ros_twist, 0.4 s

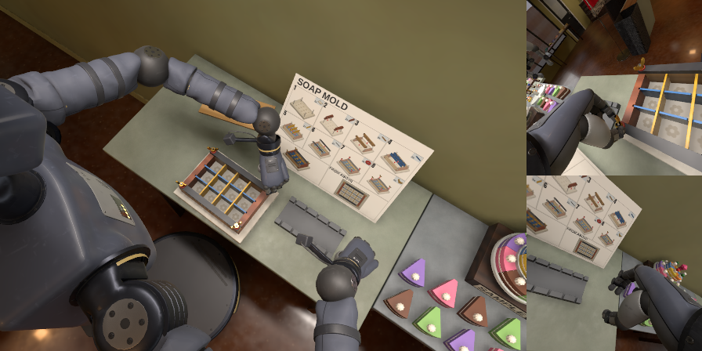R 441 -371 198, -1 0 -100, 100 -1 -1, 36, tips 15 21 125, 24 72 126, 6 72 126, -10 40 66, -21 39 59. L 450 -79 91, 0 0 -100, 50 86 0, 4, tips 19 -34 124, 15 -61 126, 7 -45 64, -10 -42 58, -22 -41 53. Base. Camera 200 -334 1054, 25 28 -93, 75 -66 1

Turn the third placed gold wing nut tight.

right_twist: {linear: {x: 0.000, y: 0.000, z: 0.000}, angular: {x: 0.00, y: 0.00, z: 0.00}}
right_gripper: {position: 0.036}
right_thumb: {thumb_x: 0.000, thumb_y: 0.000, thumb_z: 0.000}
right_index: {index_x: 0.000, index_y: 0.000, index_z: 0.000}
right_middle: {middle_x: 0.000, middle_y: 0.000, middle_z: 0.000}
right_ring: {ring_x: 0.000, ring_y: 0.000, ring_z: 0.000}
right_little: {little_x: 0.000, little_y: 0.000, little_z: 0.000}
left_twist: {linear: {x: 0.000, y: 0.001, z: 0.000}, angular: {x: 0.01, y: 0.01, z: -1.89}}
left_gripper: {position: 0.001}
left_thumb: {thumb_x: 0.001, thumb_y: 0.006, thumb_z: 0.003}
left_index: {index_x: -0.001, index_y: -0.010, index_z: 0.002}
left_middle: {middle_x: 0.000, middle_y: 0.001, middle_z: 0.010}
left_ring: {ring_x: 0.001, ring_y: 0.002, ring_z: 0.009}
left_little: {little_x: 0.001, little_y: 0.003, little_z: 0.009}
cmd_vel: {linear: {x: 0.000, y: 0.000}, angular: {z: 0.000}}
